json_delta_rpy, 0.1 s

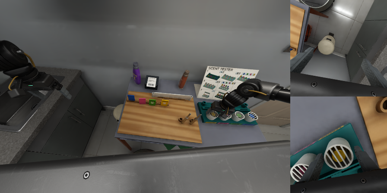R 378 -515 72, 1 0 -100, 40 92 0, 70. L 415 395 338, 0 0 -100, 4 100 0, 110. Base. Camera 122 -5 711, 57 -4 -82, -8 -100 0

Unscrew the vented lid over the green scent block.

{"right": {"position": {"x": 0.3, "y": -3.2, "z": 12.6}, "rotation": {"roll": 0.0, "pitch": 0.0, "yaw": -1.0}}}
